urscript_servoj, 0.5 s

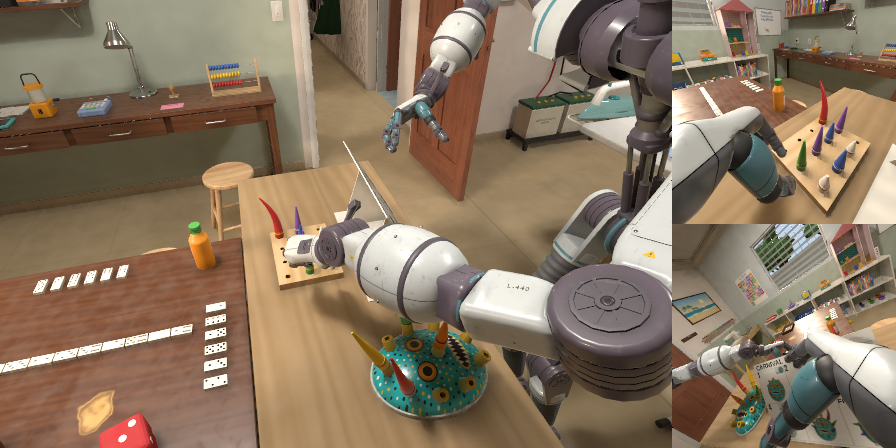R joints 52 108 -77 136 -147 -21 -76, 382 -282 1077, -1 91 -42, 100 2 1, 119, tips 21 -14 152, 30 130 154, 6 130 154. L joints 84 33 -93 92 61 -31 56, 715 -84 873, -19 -46 -87, -93 38 1, 20, tips 21 -29 153, 23 -86 155, 9 -54 92. Torso joints 525. Base. Camera 763 662 1541, -12 -79 -60, -98 18 -4
servoj([0.9085, 1.8771, -1.3523, 2.3814, -2.5712, -0.3732, -1.3309]) # right
rq_move(0) # right
set_thumb([0.021, -0.014, 0.152]) # right
set_index([0.030, 0.130, 0.154]) # right
set_middle([0.006, 0.130, 0.154]) # right
servoj([1.4634, 0.5678, -1.6180, 1.6015, 1.0728, -0.5403, 0.9718]) # left
rq_move(211) # left
set_thumb([0.021, -0.029, 0.153]) # left
set_index([0.023, -0.086, 0.155]) # left
set_middle([0.009, -0.054, 0.092]) # left
set_torso([0.525])
set_base([0.000, 0.000, 0.0000])

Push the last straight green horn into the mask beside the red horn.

servoj([0.9089, 1.8763, -1.3554, 2.3810, -2.5699, -0.3738, -1.3334]) # right
set_thumb([0.021, -0.013, 0.152]) # right
set_middle([0.006, 0.130, 0.155]) # right
servoj([1.4567, 0.4588, -1.6378, 1.3598, 1.5688, -0.4658, 0.4208]) # left
rq_move(210) # left
set_thumb([0.022, -0.029, 0.153]) # left
set_middle([0.009, -0.054, 0.093]) # left
set_base([0.000, 0.000, 0.0002])
